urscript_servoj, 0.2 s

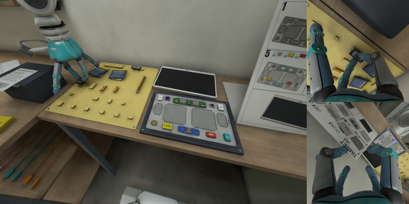R joints 117 52 -85 98 110 -102 -23, 442 -181 382, 10 -26 -96, 1 97 -26, 60, tips 0 -37 123, 36 0 123, 0 36 123, -36 0 123. L joints 57 68 -74 103 78 -71 -50, 433 344 29, 0 0 -100, 14 99 0, 7, tips 0 10 122, 88 0 115, 0 -11 123, -87 0 116. Torso joints 430. Base. Head 13 46. Camera 156 18 259, 68 16 -72, 22 -97 0
servoj([2.0441, 0.9141, -1.4757, 1.7065, 1.9115, -1.7808, -0.3939]) # right
rq_move(134) # right
set_thumb([0.000, -0.037, 0.123]) # right
set_index([0.036, 0.000, 0.123]) # right
set_middle([0.000, 0.036, 0.123]) # right
set_ring([-0.036, 0.000, 0.123]) # right
servoj([0.9972, 1.1825, -1.2911, 1.7927, 1.3610, -1.2306, -0.8701]) # left
rq_move(240) # left
set_thumb([0.000, 0.010, 0.122]) # left
set_index([0.088, 0.000, 0.115]) # left
set_middle([0.000, -0.011, 0.123]) # left
set_ring([-0.087, 0.000, 0.116]) # left
set_torso([0.430])
set_base([0.000, 0.000, 0.0000])
set_head([0.2269, 0.7973])

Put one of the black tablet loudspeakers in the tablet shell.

servoj([2.0434, 0.9144, -1.4760, 1.7057, 1.9110, -1.7805, -0.3952]) # right
set_thumb([0.000, -0.036, 0.123]) # right
set_index([0.037, 0.000, 0.123]) # right
set_middle([0.000, 0.037, 0.123]) # right
set_ring([-0.037, 0.000, 0.123]) # right
servoj([1.0295, 1.1448, -1.2832, 1.8422, 1.3526, -1.2796, -0.7750]) # left
rq_move(255) # left
set_thumb([0.000, 0.008, 0.121]) # left
set_index([0.087, 0.000, 0.116]) # left
set_middle([0.000, -0.007, 0.121]) # left
set_ring([-0.086, 0.000, 0.116]) # left
set_head([0.2239, 0.7953])
